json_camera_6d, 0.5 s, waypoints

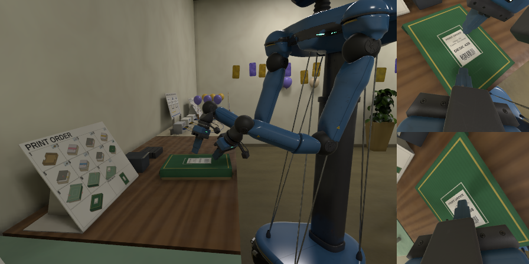R -16 93 1094, -32 95 4, 49 13 86, 0. L 79 109 993, -43 61 66, 76 -15 64, 0. Base. Camera 395, -4 -98 -19
{"right": {"position": [-0.016, 0.093, 1.094], "rotation": [-0.809, -0.299, 0.507, 0.491, 0.131, 0.861], "gripper": 0.000}, "left": {"position": [0.079, 0.109, 0.993], "rotation": [-0.491, -0.775, 0.398, 0.757, -0.154, 0.635], "gripper": 0.000}, "base": [0.000, 0.000, 0.000]}

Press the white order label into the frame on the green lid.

{"right": {"position": [-0.027, 0.099, 1.082], "rotation": [-0.958, -0.163, 0.238, 0.253, -0.083, 0.964], "gripper": 0.081}, "left": {"position": [0.085, 0.108, 1.038], "rotation": [-0.489, -0.778, 0.395, 0.759, -0.156, 0.632], "gripper": 0.000}, "base": [0.000, 0.000, 0.000]}
